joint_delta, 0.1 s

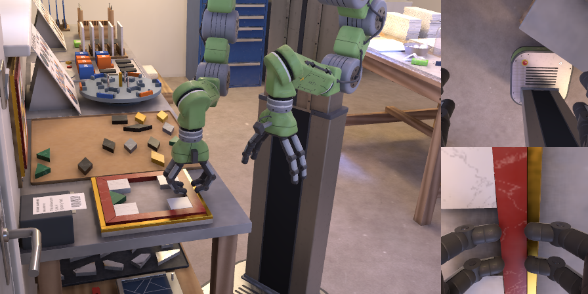R joints -31 -3 25 81 134 129 17, 418 8 26, 0 0 -100, -85 53 0, 20, tips 18 -19 130, 18 17 130, -18 17 130, -18 -18 131. L joints 2 -57 76 91 124 143 -148, 330 206 137, 0 0 -100, 0 -100 0, 126, tips 18 74 147, 18 -74 147, -18 -74 147, -18 74 147. Torso joints 818. Base. Camera 1304 841 682, -71 -59 -40, -65 76 5

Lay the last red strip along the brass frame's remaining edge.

R501500498500503496502501t500498500i500501500m500501500r500499500 L500501500499500500500500 B500500500
